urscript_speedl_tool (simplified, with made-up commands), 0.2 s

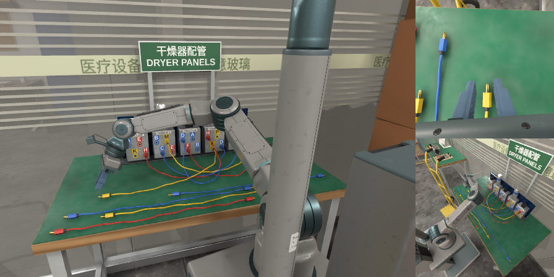R -384 474 777, -45 87 -21, -42 0 91, 24. Camera 535, 0 36 93, 100 -1 0

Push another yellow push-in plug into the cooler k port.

speedl(in_tool([-0.096, 0.002, 0.035, -0.13, 0.00, 0.22]), a=5)
rq_move(200)
